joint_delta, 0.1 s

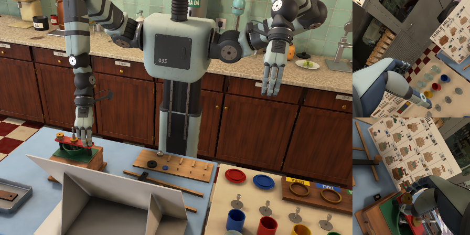R joints 136 16 2 126 -7 22 -34, 464 -194 159, -1 0 -100, 94 33 -1, 32, tips 13 17 104, 20 61 105, 5 62 105, -8 34 55. L joints 170 61 47 110 79 -17 -47, 438 343 445, 0 0 -100, -100 0 0, 81, tips 13 10 103, 18 -89 104, 3 -89 105, -11 -90 102. Torso joints 814. Base. Camera 1241 282 776, -84 -19 -51, -25 97 6

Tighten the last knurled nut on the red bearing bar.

R480558456422366308207501t500500500i500500500m500501500r500500500 L499500499499500500499500 B500500500
